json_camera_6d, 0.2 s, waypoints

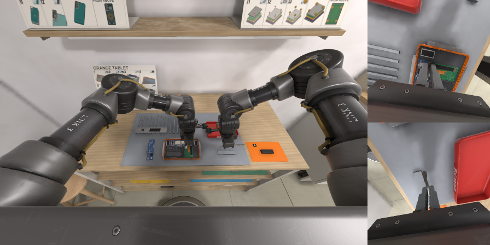R 228 124 670, 21 60 77, -1 -79 62, 5. L 38 118 712, 11 60 79, 1 80 -61, 8. Base. Head 0 52. Camera 665, 0 -61 -79
{"right": {"position": [0.228, 0.124, 0.670], "rotation": [-0.978, 0.133, 0.158, -0.007, -0.785, 0.619], "gripper": 0.005}, "left": {"position": [0.038, 0.118, 0.712], "rotation": [0.994, -0.073, -0.086, 0.006, 0.795, -0.606], "gripper": 0.008}, "base": [0.000, 0.000, 0.000], "head": [0.000, 0.908]}

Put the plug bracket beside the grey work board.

{"right": {"position": [0.228, 0.124, 0.670], "rotation": [-0.978, 0.134, 0.159, -0.007, -0.785, 0.619], "gripper": 0.000}, "left": {"position": [0.035, 0.111, 0.712], "rotation": [0.994, -0.073, -0.086, 0.006, 0.796, -0.606], "gripper": 0.007}, "base": [0.000, 0.000, 0.000], "head": [0.000, 0.908]}
